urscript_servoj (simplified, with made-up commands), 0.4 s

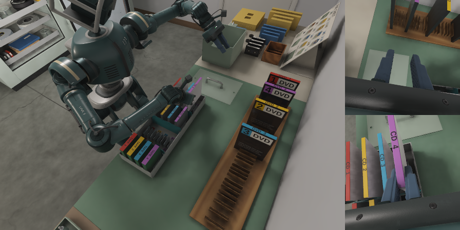R joints 79 23 -81 97 -83 54 -23, 439 97 165, -2 71 -71, 100 3 0, 10. L joints 79 80 -56 123 -109 76 42, 483 351 294, 71 0 -70, 0 -100 0, 30. Torso joints 411. Base. Camera 795 -466 892, -39 47 -79, 82 57 -7
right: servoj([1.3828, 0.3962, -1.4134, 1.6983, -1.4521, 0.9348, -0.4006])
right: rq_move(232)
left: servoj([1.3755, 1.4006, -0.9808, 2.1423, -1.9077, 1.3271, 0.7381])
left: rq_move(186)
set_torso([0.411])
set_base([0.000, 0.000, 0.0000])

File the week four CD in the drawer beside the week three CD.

right: servoj([1.3350, 0.3930, -1.4386, 1.6853, -1.4849, 0.8981, -0.4264])
right: rq_move(255)
set_base([0.000, 0.000, 0.0001])
